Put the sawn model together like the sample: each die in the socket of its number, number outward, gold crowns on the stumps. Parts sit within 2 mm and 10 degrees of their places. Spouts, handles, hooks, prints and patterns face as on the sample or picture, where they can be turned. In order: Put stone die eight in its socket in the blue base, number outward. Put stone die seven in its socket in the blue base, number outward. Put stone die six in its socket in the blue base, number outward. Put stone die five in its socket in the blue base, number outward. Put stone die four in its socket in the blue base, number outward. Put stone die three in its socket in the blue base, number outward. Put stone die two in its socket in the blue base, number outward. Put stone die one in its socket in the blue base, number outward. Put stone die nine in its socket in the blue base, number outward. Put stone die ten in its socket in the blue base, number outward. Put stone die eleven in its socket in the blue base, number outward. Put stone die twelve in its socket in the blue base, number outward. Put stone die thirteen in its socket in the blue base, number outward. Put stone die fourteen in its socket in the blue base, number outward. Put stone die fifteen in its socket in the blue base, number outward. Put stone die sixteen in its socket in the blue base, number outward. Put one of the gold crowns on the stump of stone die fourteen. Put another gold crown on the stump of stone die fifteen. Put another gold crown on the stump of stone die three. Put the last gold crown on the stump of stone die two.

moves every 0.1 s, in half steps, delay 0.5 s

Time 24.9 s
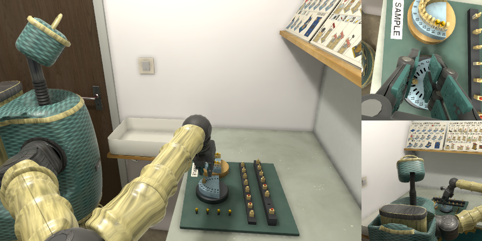C524 R521632452517588544594498467019e460586321

R590522576501478498500e570522592
R579540567501482498500e560528583
R553558544501488498500e539534554
R525566520e520536524
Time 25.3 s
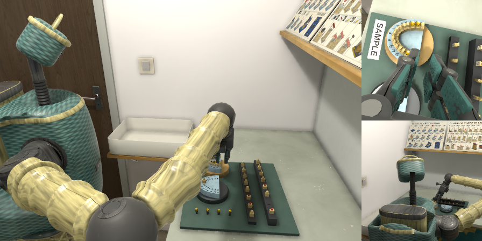C524 R541631468509589545599499483019e479586340

R507554504
R500536500
R498516499
hold
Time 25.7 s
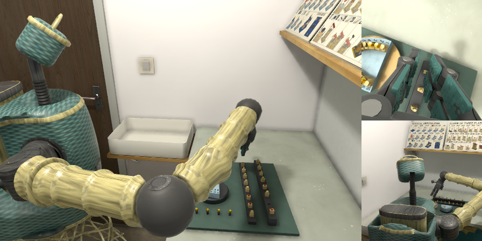C524 R559637484501588547600500499019e492592357

R500500500
hold
R499500502500500500481
R500502500
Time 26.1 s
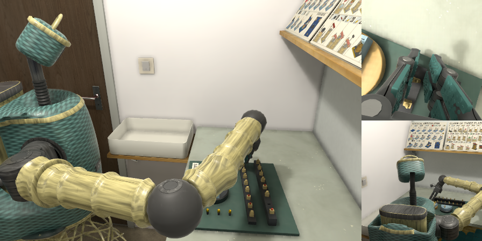C524 R561647485501588547600499500019e493596358

hold
hold
hold
hold
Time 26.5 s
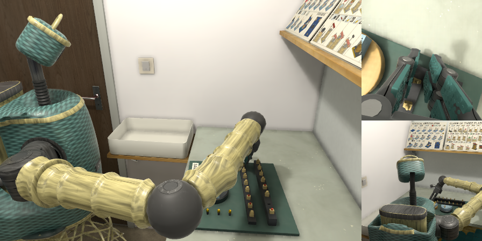C524 R561647485501588547600499499019e493596358

R500494500
R500482500
R497460498e499486502
R491444495498504499500e491474492
R471432478500514500500e473458467
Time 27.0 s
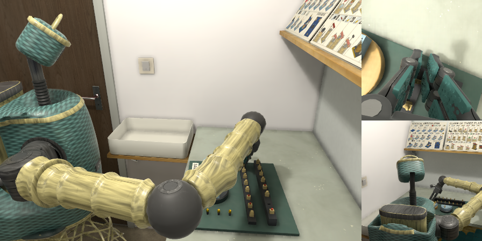C524 R561647485501588547600499499012e493596358

R449428457500526500500e454450441
R430446441500538500500e437452422
R421472433499546502500e430464415
R421492431501550503500
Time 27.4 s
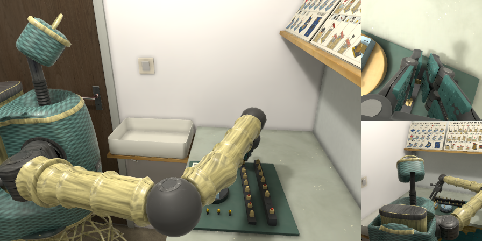C524 R560640484502588547600499498012e492592357

R421500431500548500500
R418500431500544500500e424478428
R419500432499538502500e427488435
R430508441499528502500e439498446
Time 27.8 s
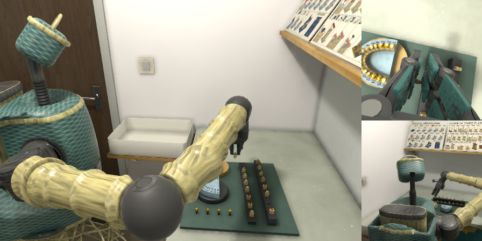C524 R546629473515588545596498472012e479583342

R445516455499516502500e453508458
R467522473499508502500
R487524490
R498516499
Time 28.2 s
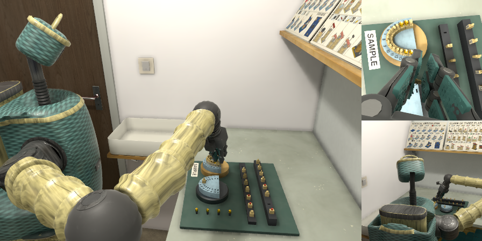C524 R529628458529587539581499442012e463578326

hold
hold
R500510500497498501500
R502522501496498502500
